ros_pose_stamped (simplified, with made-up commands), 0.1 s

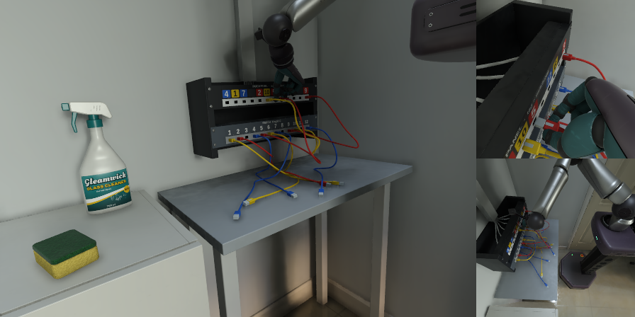R 604 -20 1048, 53 1 -85, -1 -100 -2, 0, tips 17 37 124, 16 59 125, 6 45 63, -10 43 56, -22 41 51. Base. Camera -40 586 1031, 82 -53 -20, -56 -83 -8
pose: {position: {x: 0.6043, y: -0.0198, z: 1.0477}, orientation: {x: -0.961, y: 0.009, z: -0.275, w: 0.006}}
gripper: {position: 0.0002}
thumb: {thumb_x: 0.0166, thumb_y: 0.0367, thumb_z: 0.1241}
index: {index_x: 0.0163, index_y: 0.0586, index_z: 0.1250}
middle: {middle_x: 0.0065, middle_y: 0.0453, middle_z: 0.0626}
ring: {ring_x: -0.0097, ring_y: 0.0430, ring_z: 0.0558}
little: {little_x: -0.0217, little_y: 0.0414, little_z: 0.0510}
base: {forward: 0.0000, left: 0.0000, turn_left: 0.000}

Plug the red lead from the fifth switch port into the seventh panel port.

pose: {position: {x: 0.6085, y: -0.0201, z: 1.0470}, orientation: {x: -0.961, y: 0.009, z: -0.275, w: 0.006}}
gripper: {position: 0.0004}
thumb: {thumb_x: 0.0195, thumb_y: 0.0676, thumb_z: 0.1091}
index: {index_x: 0.0219, index_y: 0.0272, index_z: 0.1086}
ring: {ring_x: -0.0098, ring_y: 0.0432, ring_z: 0.0556}
little: {little_x: -0.0214, little_y: 0.0414, little_z: 0.0510}
base: {forward: 0.0002, left: 0.0000, turn_left: 0.000}
